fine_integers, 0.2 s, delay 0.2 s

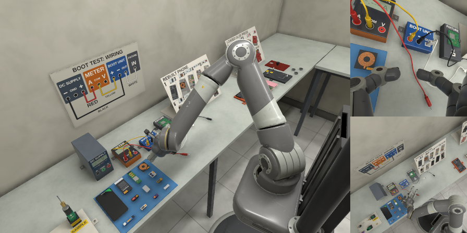R 585 20 909, 54 -33 -77, -14 -94 31, 29, tips 0 -28 158, 30 122 159, 0 25 160, -30 125 157. Base. Camera 84 592 1721, 43 -64 -63, -85 -52 -6
58489,1987,90942,26724,-552,8269,2923,0,-2760,15811,3034,12237,15912,0,2493,16015,-3034,12497,15668,0,0,0

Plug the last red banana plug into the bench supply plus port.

54885,-2130,90655,28549,1460,2325,2936,0,-2772,15804,3034,12494,15670,0,2501,16007,-3034,12463,15671,17,-3,-1
